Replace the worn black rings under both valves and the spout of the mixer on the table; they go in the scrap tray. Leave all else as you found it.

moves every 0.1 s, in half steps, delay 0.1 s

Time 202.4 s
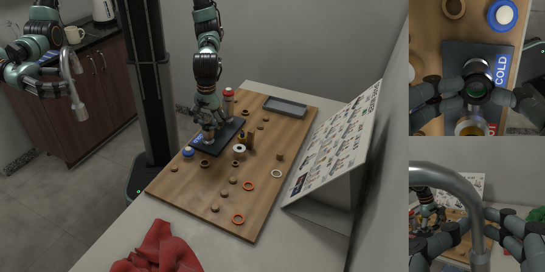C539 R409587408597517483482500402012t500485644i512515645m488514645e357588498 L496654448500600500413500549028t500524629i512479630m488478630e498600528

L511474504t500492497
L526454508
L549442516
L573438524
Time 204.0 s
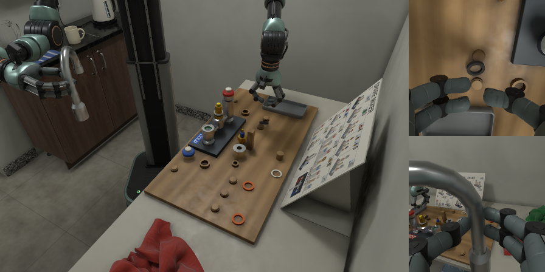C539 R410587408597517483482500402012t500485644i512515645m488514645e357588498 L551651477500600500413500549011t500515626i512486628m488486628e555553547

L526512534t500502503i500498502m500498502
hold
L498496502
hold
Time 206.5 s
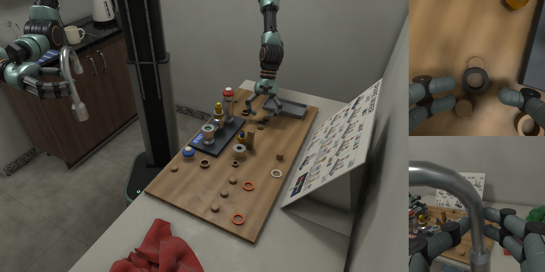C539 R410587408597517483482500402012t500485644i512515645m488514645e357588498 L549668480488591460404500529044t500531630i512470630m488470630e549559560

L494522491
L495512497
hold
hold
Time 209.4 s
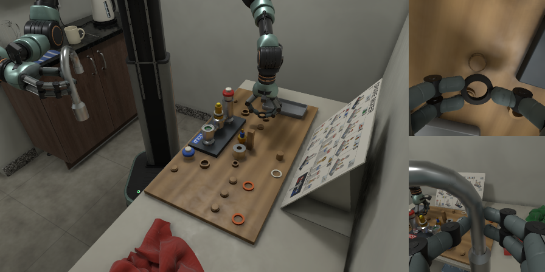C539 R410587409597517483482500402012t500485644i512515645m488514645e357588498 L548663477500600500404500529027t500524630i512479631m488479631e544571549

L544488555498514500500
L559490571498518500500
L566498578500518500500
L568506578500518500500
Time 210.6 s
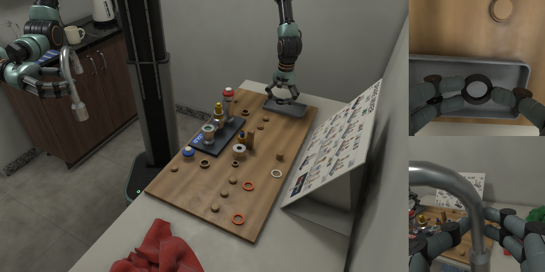C539 R410587408597517483482500402012t500485644i512515645m488514645e357588498 L571665501500600500413500549027t500524630i512479631m488479631e557545552

L498512502
L500530502
L498536502
L496534503
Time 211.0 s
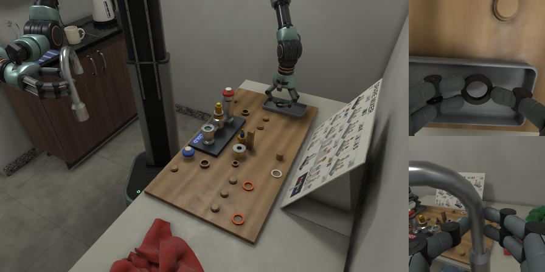C539 R410587408597517483482500402012t500485644i512515645m488514645e357588498 L571670501500600500413500549027t500524630i512479631m488479631e553555555

L496522503
L498506500
hold
hold
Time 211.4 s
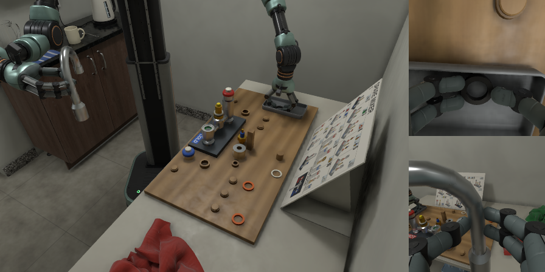C539 R410588408597517483482500402012t500485644i512515645m488514645e357588498 L571673501500600500413500549027t500524630i512479631m488479631e550560556

Lt500493496
L498494502t500497499i500503499m500503499
Lt500501500i500499500m500499500
L498494502t500502500i500498500m500498500
Lt500504500i500496500m500496500
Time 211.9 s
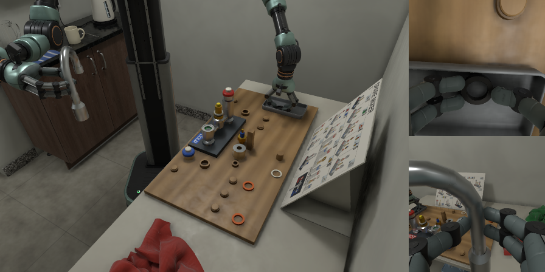C539 R410587408597517483482500402012t500485644i512515645m488514645e357588498 L571673501500600500413500549027t500524630i512480631m488479631e551559556

L498492502t500507500i500492500m500492500
L498478502i500492500m500492500
L498462498
L488448478
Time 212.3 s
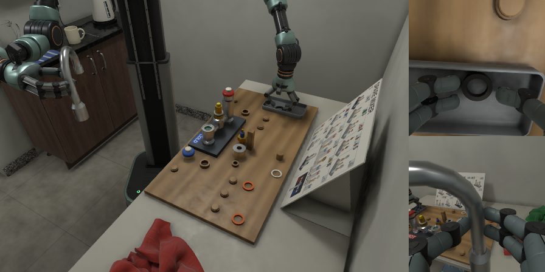C539 R410587408597517483482500402012t500485644i512515645m488514645e357588498 L571670501500600500413500549041t500530630i512472631m488472631e554553555

L478440455
L472440434
L468444422
L467450414
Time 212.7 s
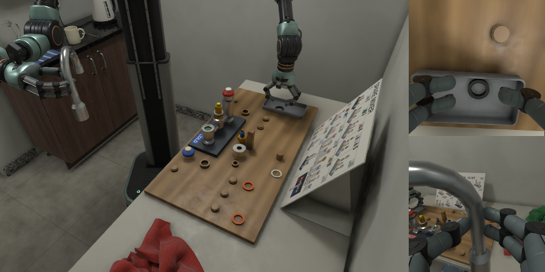C539 R410587408597517483482500402012t500485644i512515645m488514645e357588498 L568660493500600500413500549044t500531630i512470631m488470631e558545549

L467456416
L472466434500500500500
L477476449
L487488474
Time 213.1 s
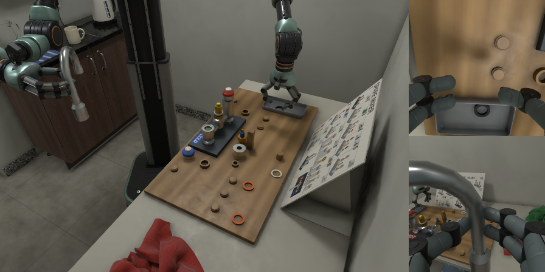C539 R410587408597517483482500402012t500485644i512515645m488514645e357588498 L561651474500600500413500549044t500531630i512470631m488470631e554556544

L495494493
hold
hold
hold
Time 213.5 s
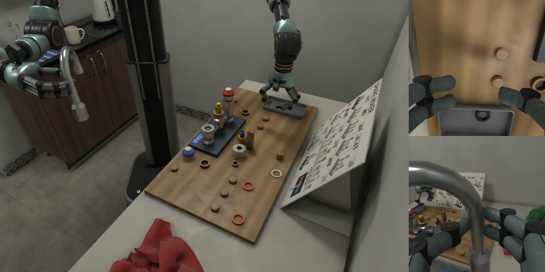C539 R410587408597517483482500402012t500485644i512515645m488514645e357588498 L560650472500600500413500549044t500531630i512470631m488470631e553557544

hold
B502499500
B509496500
B520490500
L495498497 B530485500
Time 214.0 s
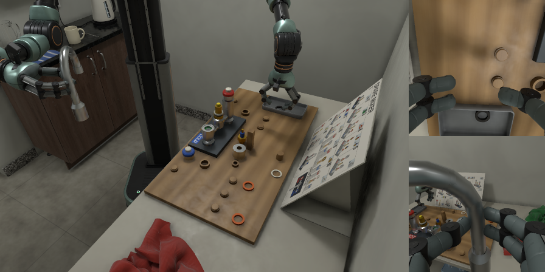C539 R409587407597517482482499402012t500485644i512515645m488514645e355588494 L559650470500600500413500549044t500531630i512470631m488470631e551558540

B539481500
B547477500
B555473500
B558472500
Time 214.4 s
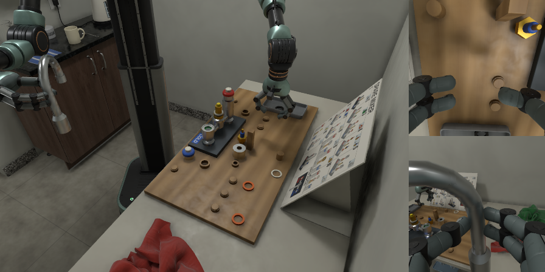C539 R401587392597517482482500402012t500485644i512515645m488514645e348588481 L551650455500600500413500549044t500531630i512470631m488470631e544558527

B561471500
B560471500
B561470500
B557472500
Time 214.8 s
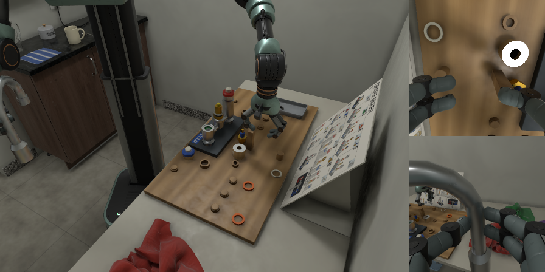C539 R388588367597517482482500402012t500485644i512515645m488514645e335588456 L538650430500600500413500549044t500531630i512470631m488470631e531558502

B554474500
B547477500
B540480500
B531485500
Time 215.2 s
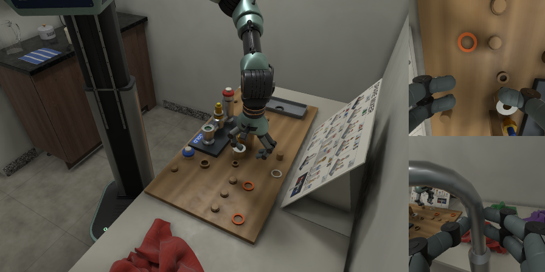C539 R374588342597517483482500402012t500485644i512515645m488514645e321588430 L525650405500600500413500549044t500531630i512470631m488470631e517557476

B520491500
B509496500
hold
hold
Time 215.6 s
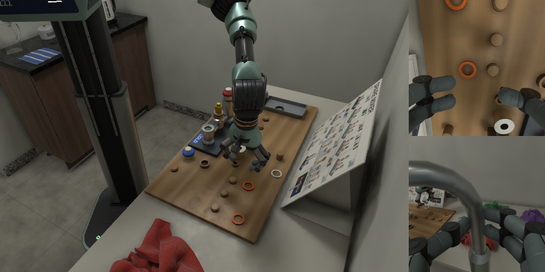C539 R370588334597517483482500402012t500485644i512515645m488514645e318588425 L521650398500600500413500549044t500531630i512470631m488470631e515557471

hold
hold
hold
hold
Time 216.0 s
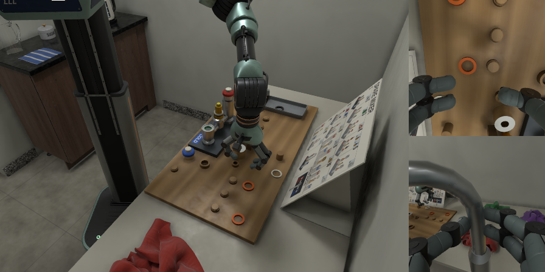C539 R372587336597517483482500402012t500485644i512515645m488514645e318588425 L522650400500600500413500549044t500531630i512470631m488470631e515558471

hold
hold
hold
hold
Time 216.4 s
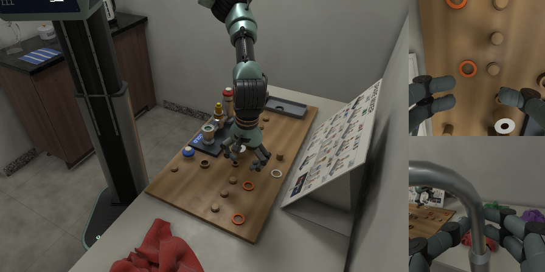C539 R371588335597517483482500402012t500485644i512515645m488514645e318588425 L521650399500600500413500549044t500531630i512470631m488470631e515558471

L494506479500512500500
L489516449500526500500
L483530424500540500500
L483542412500548498500
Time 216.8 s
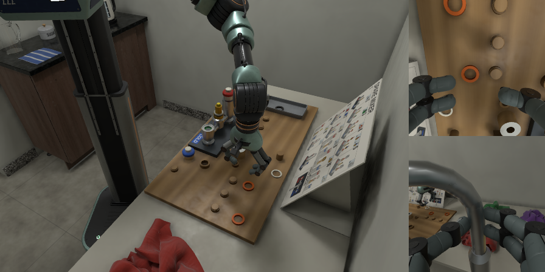C539 R371587336597517483482500402012t500485644i512515645m488514645e318588425 L521652394500600500417500556044t500531630i512470631m488470631e510566468

L480554408500548498500
L482556416500546498500
L485548434500538498500
L488538453498528498500
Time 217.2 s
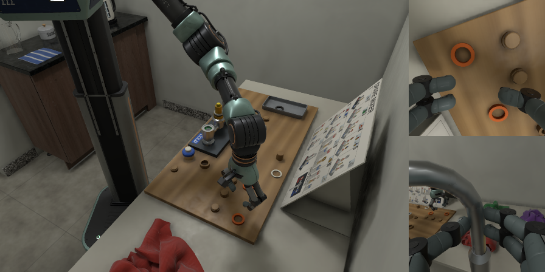C539 R371588335597517482482500402012t500485644i512515645m488514645e318588425 L517663375499600500441499581044t500531630i512470631m488470631e493582448

L494520477498514498500
hold
hold
hold
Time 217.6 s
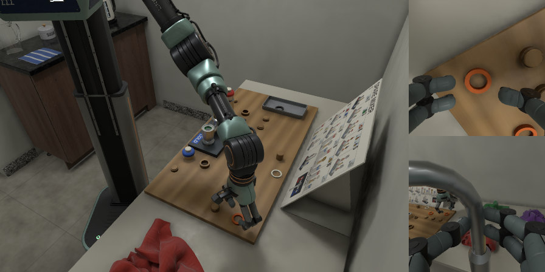C539 R371588335597517483482500402012t500485644i512515645m488514645e318588425 L516668368500600500452500588044t500531630i512470631m488470631e487583438

hold
hold
hold
hold
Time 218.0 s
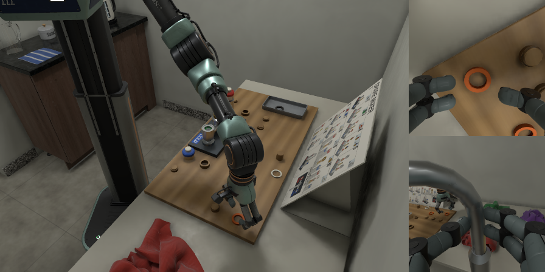C539 R371588335597517483482500402012t500485644i512515645m488514645e318588425 L516668368500600500452500588044t500531630i512470631m488470631e487583438

hold
L499502504
L497510505
Ri500471484 L495520505
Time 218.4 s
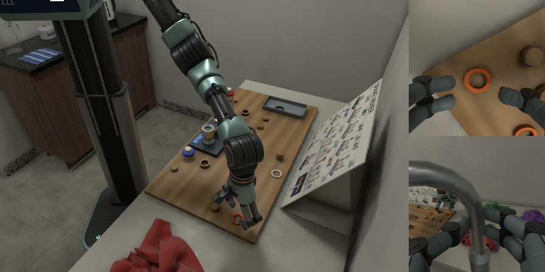C539 R371587336597517483482500402012t500485644i512515645m488514645e318588425 L516669368500600500452500588044t500531630i512470631m488470631e487583438

L497524505
L498522502
L498516500
L496508503
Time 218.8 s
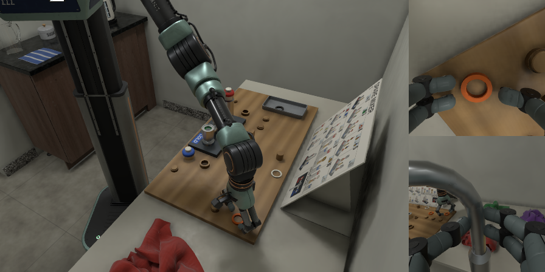C539 R371588335597517483482500402012t500485644i512515645m488514645e318588425 L516674368500600500452500588044t500531630i512470631m488470631e485583435

hold
hold
Lt500493500i500505500m500504500
Lt500486500i500512500m500512500
Li500512500m500512500
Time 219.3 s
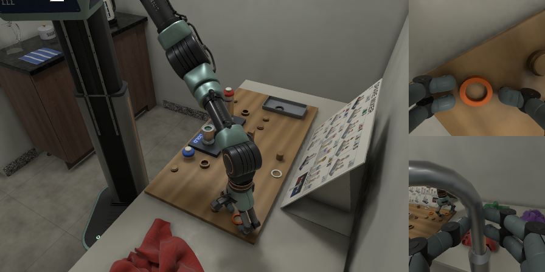C539 R371587336597517483482500402012t500485644i512515645m488514645e318588425 L515675369500600500452500588043t500530630i512471631m488470631e484583434

Lt500493500i500508500
L499498504t500502498i500500498m500500498
L499500504t500501497i500501497m500501497
hold
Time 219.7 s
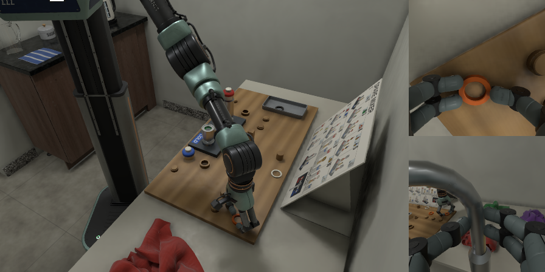C539 R371588336597517483482500402012t500485644i512515645m488514645e318588425 L515675368500600500452500588028t500523631i512478632m488477632e484583434

L498496502t500497498i500503499m500502499
L498494502t500497499i500502500m500502500
L498492502t500497500
L498492502i500502500m500503500
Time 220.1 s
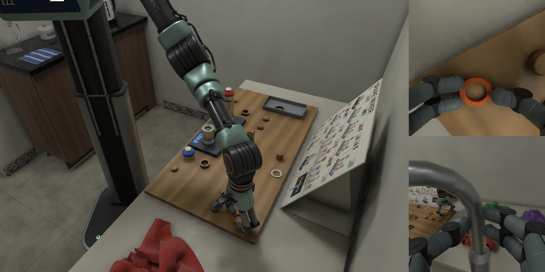C539 R371588335597517483482500402012t500485644i512515645m488514645e318588425 L516675369500600500452500588028t500523628i512478630m488477630e484583435

L498490502t500496499i500503499
L496484503i500504499m500504499
L490470502t500495498m500505498
L478456504t500494498i500505498
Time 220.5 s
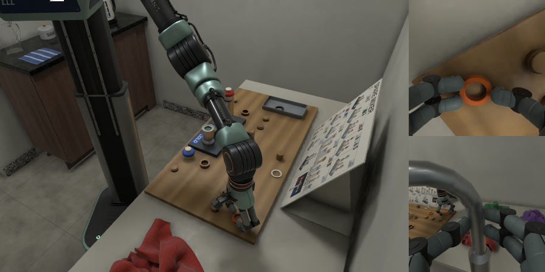C539 R371588335597517483482500402012t500485644i512515645m488514645e318588425 L515673368500600500452500588028t500523629i512479630m488477631e485583436

L456442503m500506498
L438434505t500493497i500506498
L428432506
L426436505t500492496i500507497m500507497
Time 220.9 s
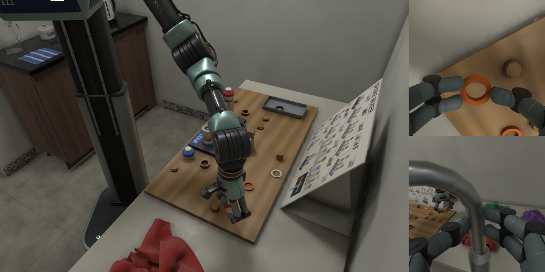C539 R371587336597517483482500402012t500485644i512515645m488514645e318588425 L506661369500600500452501588027t500523630i512479631m488478631e487586446

L421440503
L423446503
L438456505
L452468504
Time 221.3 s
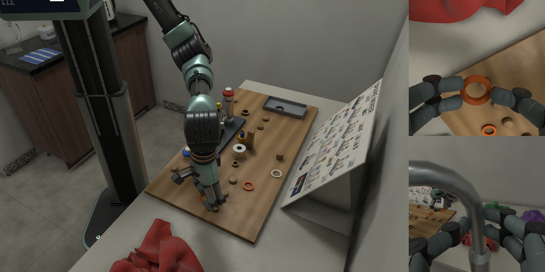C539 R371588335597517483482500402012t500485644i512515645m488514645e318588425 L490649369500600499452501588027t500523630i512479631m488478631e484589450

L472482505
hold
hold
hold
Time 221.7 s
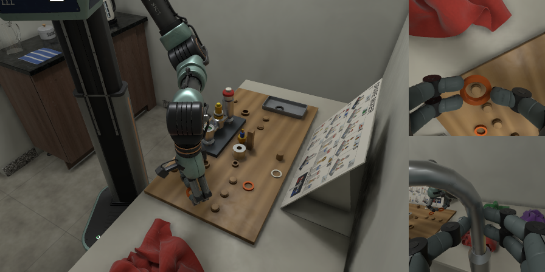C539 R371587335597517483482500402012t500485644i512515645m488514645e318588425 L485646370500600500452500587027t500523630i512479631m488478631e483589450

hold
hold
B495502500
B486507500
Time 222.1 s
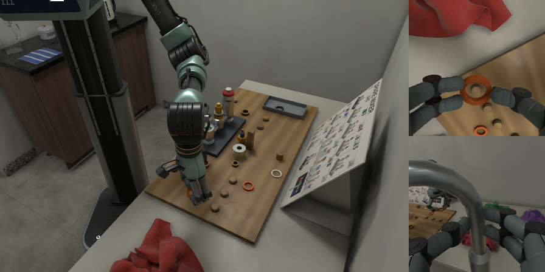C539 R371588335597517483482500402012t500485644i512515645m488514645e318588425 L486646370500600500452500588027t500523630i512479631m488478631e483589450

B475513499
B466517499
L506496511 B456521499
B449525500
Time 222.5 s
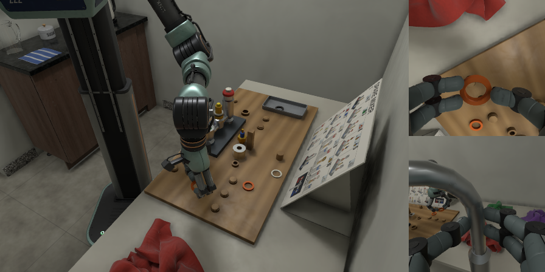C539 R375588343597517482482500402012t500485644i512515645m488514645e323588434 L489646377500600500452500588027t500523630i512479631m488478631e488589459

B444528499
B441529499
L500500498 B438530499
B439530499
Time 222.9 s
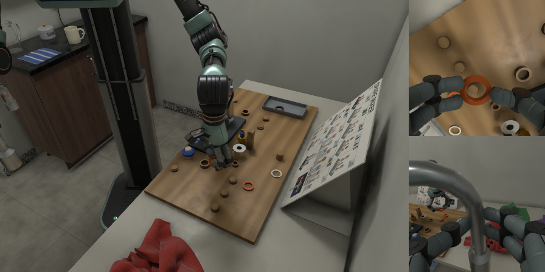C539 R387588367597517482482500402012t500485644i512515645m488514645e335588457 L502646401500600500452500588027t500523630i512479631m488478631e500589481

B440529499
B445527499
B448525499
B455522499
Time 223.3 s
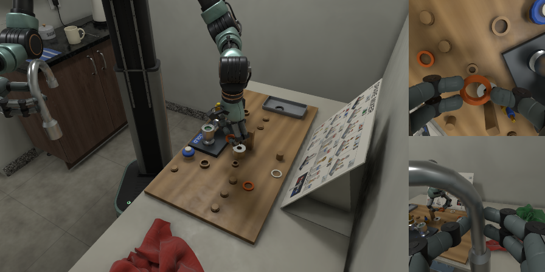C539 R400587392597517482482500402012t500485644i512515645m488514645e348588481 L515646425500600500452500588027t500523630i512479631m488478631e513589505

B464518499
B473514500
B483508500
B493503500
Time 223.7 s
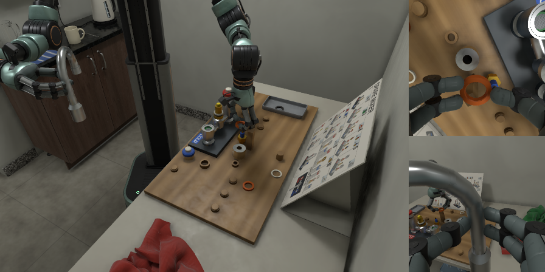C539 R409587408597517482481499402012t500485644i512515645m488514645e356588497 L523646441500600499452500588027t500523630i512479631m488478631e521589520

hold
hold
hold
hold
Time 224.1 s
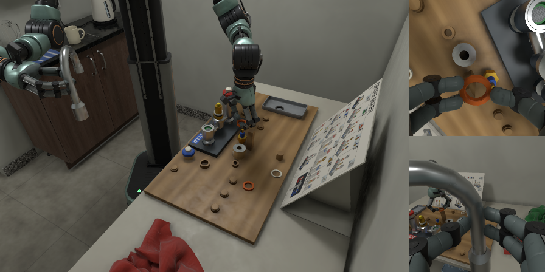C539 R409588409597517482481500402012t500485644i512515645m488514645e357588499 L524646442500600500452500588027t500523630i512479631m488478631e522589522

hold
hold
hold
hold
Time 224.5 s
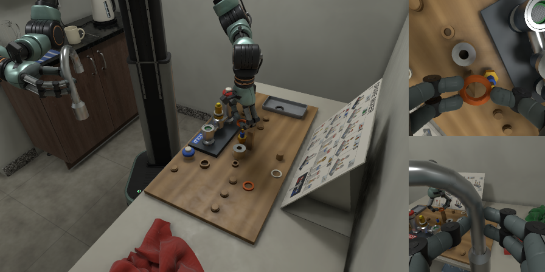C539 R409587410597517482481500402012t500485644i512515645m488514645e357588499 L524646443500600500452500588027t500523630i512479631m488478631e522589523

hold
hold
L479496508500490500500
L458494513500476500500
